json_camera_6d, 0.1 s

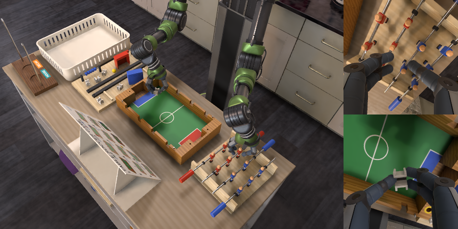R -74 -117 1435, -5 67 74, -96 -25 15, 14, tips 0 -16 144, 12 15 146, -12 15 146. L 275 152 1203, -7 56 83, 92 35 -15, 23, tips 0 21 145, 12 -20 147, -12 -20 147. Base. Camera 2056, 1 -62 -78
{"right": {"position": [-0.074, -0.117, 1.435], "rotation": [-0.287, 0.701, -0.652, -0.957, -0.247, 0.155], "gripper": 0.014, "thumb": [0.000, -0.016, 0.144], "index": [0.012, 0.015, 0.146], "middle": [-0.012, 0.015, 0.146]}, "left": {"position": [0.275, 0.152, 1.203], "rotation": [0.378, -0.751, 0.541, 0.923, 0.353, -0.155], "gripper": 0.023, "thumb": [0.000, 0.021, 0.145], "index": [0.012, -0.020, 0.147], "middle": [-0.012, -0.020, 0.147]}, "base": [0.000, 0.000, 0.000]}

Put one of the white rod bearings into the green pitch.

{"right": {"position": [-0.003, -0.094, 1.418], "rotation": [0.022, 0.718, -0.696, -1.000, 0.003, -0.028], "gripper": 0.001, "thumb": [0.000, -0.001, 0.138], "index": [0.012, 0.004, 0.142], "middle": [-0.012, 0.004, 0.142]}, "left": {"position": [0.275, 0.152, 1.203], "rotation": [0.378, -0.751, 0.541, 0.923, 0.352, -0.156], "gripper": 0.024, "thumb": [0.000, 0.021, 0.146], "index": [0.012, -0.020, 0.147], "middle": [-0.012, -0.020, 0.147]}, "base": [0.000, 0.000, 0.000]}
